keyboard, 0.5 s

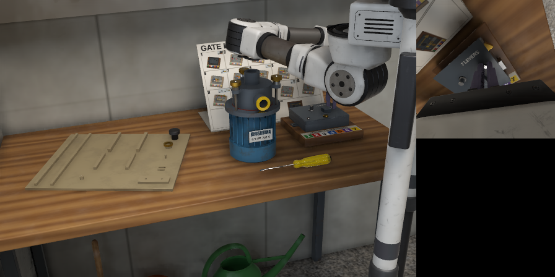R 375 584 1517, 0 100 1, 99 0 -17, 8. Base. Camera 663, -2 41 91, 100 5 0

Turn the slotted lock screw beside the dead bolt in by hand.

> e25 z15
